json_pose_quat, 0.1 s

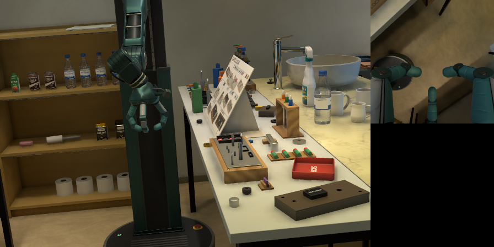R 571 5 943, 16 0 -99, 38 -92 6, 47, tips 0 -32 136, 27 16 137, -27 16 137. Base. Camera 2096 42 1373, -96 6 -26, 8 99 -7
{"arm": {"position": [0.571, 0.005, 0.943], "rotation": [0.015, 0.977, 0.198, 0.080], "gripper": 0.047, "thumb": [0.000, -0.032, 0.136], "index": [0.027, 0.016, 0.137], "middle": [-0.027, 0.016, 0.137]}, "base": [0.000, 0.000, 0.000]}

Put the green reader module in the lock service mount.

{"arm": {"position": [0.571, 0.005, 0.931], "rotation": [0.015, 0.977, 0.198, 0.081], "thumb": [0.000, -0.032, 0.137]}}
